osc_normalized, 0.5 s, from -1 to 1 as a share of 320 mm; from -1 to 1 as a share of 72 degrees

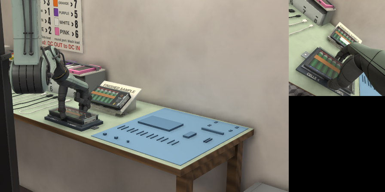R 26 385 41, 0 0 -100, 42 91 0, 80, tips 19 4 149, 30 104 150, 8 104 150, -14 51 68. Camera 739 -1201 596, -25 93 -28, 96 26 0

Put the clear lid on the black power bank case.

[0.000, -0.001, -0.042, 0.000, 0.000, 0.000, -0.12, 0.002, 0.018, -0.003, 0.000, -0.011, -0.002, 0.000, -0.010, -0.001, 0.000, 0.000, 0.000]
